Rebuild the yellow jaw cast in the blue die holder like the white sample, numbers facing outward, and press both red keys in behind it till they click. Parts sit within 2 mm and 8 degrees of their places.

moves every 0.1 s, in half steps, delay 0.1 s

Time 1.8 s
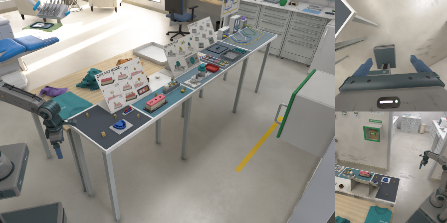C537 R376729480500600499526500403110e291655498

hold
B503500496
B510500487
B520500473
R503502498 B531499458
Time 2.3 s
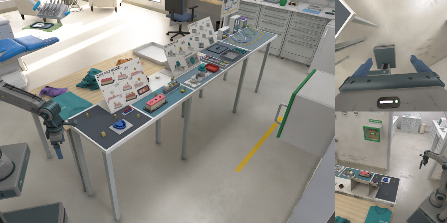C537 R378728478500600499524499403110e292655498

B541498445
B549497435
B554496429
B558496423
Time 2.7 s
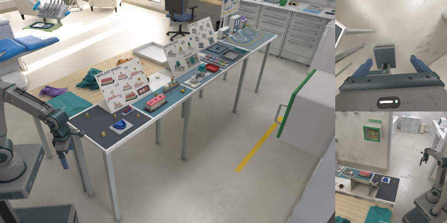C537 R391729462500600499509499400110e308655495

R500500497 B561495420
B563495420
B561495421
B558496427
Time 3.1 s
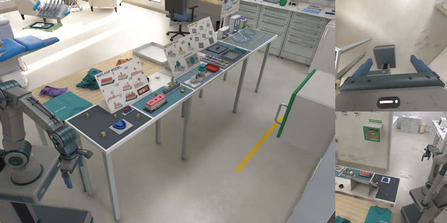C537 R407729435500600500486499401110e333655487

B552496433
B545497442
B537498452
R497498502 B528499466
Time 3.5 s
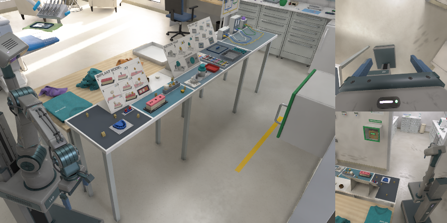C537 R414729411499600500468500405110e352655476

B518499479
R500500503
R500498503 B504499500
B508499505
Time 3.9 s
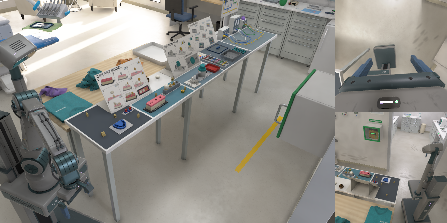C537 R416729405499600500463500407110e359655470

B515500508
B522500513
B529500518
B535500521
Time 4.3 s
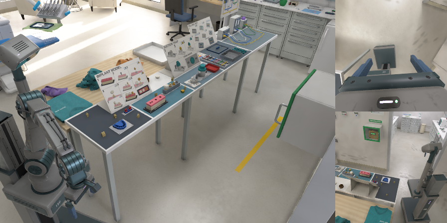C537 R424728405500600500465500406110e364655469

B541501526
B546501529
R501500502 B551501532
B556502533
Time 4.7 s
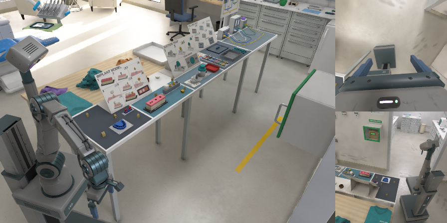C537 R445728405500600500471500404110e380655466

B561502537
B565503538
B568503539
B571503541
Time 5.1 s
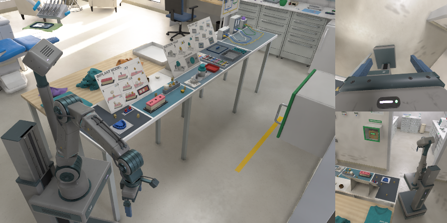C537 R476729408500600500480500402110e404655463

B574503541
B576504542
B577504544
B578504543
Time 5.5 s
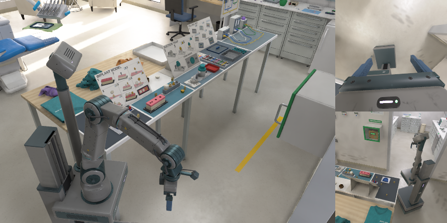C537 R512729417500600500492500400110e434655462

B579504541
B580504541
B579504541
B577503540
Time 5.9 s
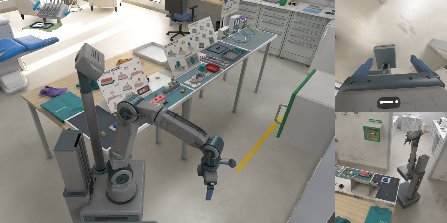C537 R549729430500600500505500400110e466655465

B575503539
B573503538
B571503539
B568503536
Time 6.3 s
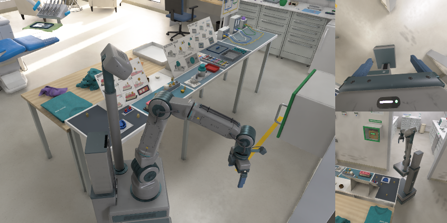C537 R583729446500600499516500401110e496655471

B564503533
B560502531
B555502528
B550502526
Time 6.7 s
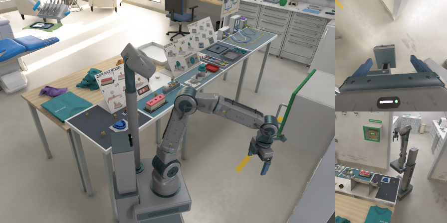C537 R610729462500600499525499403110e522655480

B545502524
B540501520
B534501516
R499500498 B527501514
